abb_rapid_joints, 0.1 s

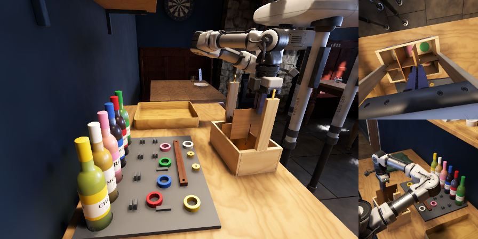R joints 7 107 -79 120 110 -91 -67, 465 330 208, 0 -1 -100, -3 100 -1, 3. Torso joints 684. Base. Camera 847 864 427, -17 -90 -40, -98 18 2
MoveAbsJ [7.2,106.7,-78.9,120.2,109.9,-91.3,-66.8], vmax, fine, tool0;
g_MoveTo 3.0;
Set_torso [683.7];
Set_base [0.0,0.0,0.0];

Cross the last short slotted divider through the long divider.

MoveAbsJ [7.4,106.4,-79.2,120.8,109.0,-90.8,-66.5], vmax, fine, tool0;
g_MoveTo 0.0;
Set_base [0.1,0.2,0.0];
